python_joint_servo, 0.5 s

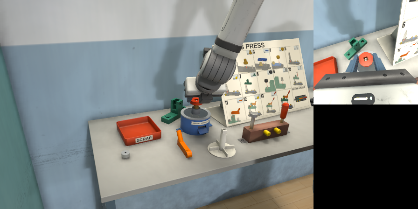R joints -22 30 132 -90 45 -25, 522 14 114, 47 -58 -67, -78 -63 -1, 41. Torso joints 336. Camera 229 680 408, 51 -76 -40, -83 -56 0
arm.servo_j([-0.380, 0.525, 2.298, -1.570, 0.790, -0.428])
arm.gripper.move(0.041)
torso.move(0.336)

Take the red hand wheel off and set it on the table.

arm.servo_j([-0.485, 0.486, 2.270, -1.544, 0.773, -0.523])
arm.gripper.move(0.035)
